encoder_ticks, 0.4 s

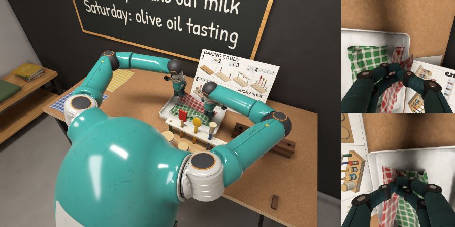R joints 100 52 -76 104 65 -78 -105, 565 -91 68, 38 1 -92, -92 -5 -38, 0, tips 0 -9 143, 12 4 141, -12 0 146. L joints 104 52 -76 99 -110 79 75, 590 99 105, 39 1 -92, 92 4 39, 0, tips 0 4 142, 12 -4 144, -12 -1 146. Torso joints 421. Base. Camera -197 -290 828, 60 36 -71, 51 -86 0
3185,2635,1182,3234,2793,1158,854,0,0,-9,143,12,4,141,-12,0,146,3237,2641,1186,3176,800,2949,2901,0,0,4,142,12,-4,144,-12,-1,146,421,0,0,2048

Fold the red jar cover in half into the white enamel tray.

3183,2632,1184,3225,2806,1159,846,0,0,11,131,12,-1,139,-12,-22,133,3233,2641,1168,3168,816,2932,2895,0,0,-15,130,12,10,136,-12,20,134,420,0,0,2048
